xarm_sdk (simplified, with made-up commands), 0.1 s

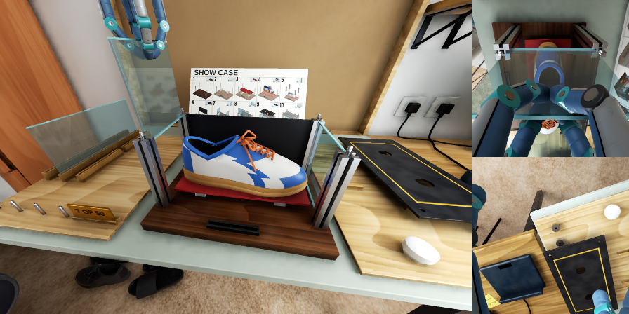R 362 -334 312, 1 0 -100, 69 73 1, 126, tips 0 -71 123, 96 0 108, 0 71 123, -96 0 109. L 368 319 303, 5 0 -100, 44 90 2, 2, tips 0 8 122, 8 0 122, 0 -8 122, -8 0 122. Base. Head 28 32. Camera 156 41 292, 76 39 -52, 46 -89 0
right.set_servo_cartesian([361.7, -333.8, 311.8, 179.5, 0.4, 136.5])
right.set_gripper_position(850)
right.move_thumb(0.0, -71.2, 123.3)
right.move_index(96.2, 0.0, 108.3)
right.move_middle(0.0, 70.7, 123.3)
right.move_ring(-95.9, 0.0, 108.7)
left.set_servo_cartesian([368.1, 319.1, 303.2, 178.8, 2.6, 153.6])
left.set_gripper_position(17)
left.move_thumb(0.0, 7.6, 122.0)
left.move_index(8.4, 0.0, 121.7)
left.move_middle(0.0, -8.3, 122.2)
left.move_ring(-8.4, 0.0, 121.9)
base.move(0.0, 0.0, 0.0)
head.move(27.5, 31.6)

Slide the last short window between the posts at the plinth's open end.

right.set_servo_cartesian([361.5, -333.8, 311.8, 179.5, 0.3, 136.5])
right.move_index(95.8, 0.0, 108.6)
right.move_middle(0.0, 70.6, 123.4)
right.move_ring(-95.3, 0.0, 109.4)
left.set_servo_cartesian([370.4, 320.0, 296.0, 179.6, 2.0, 153.7])
left.set_gripper_position(0)
left.move_thumb(0.0, -11.9, 108.5)
left.move_index(-18.5, 0.0, 100.8)
left.move_middle(0.0, 19.9, 99.5)
left.move_ring(18.8, 0.0, 100.6)
base.move(-0.1, 0.0, 0.0)
head.move(27.4, 31.5)
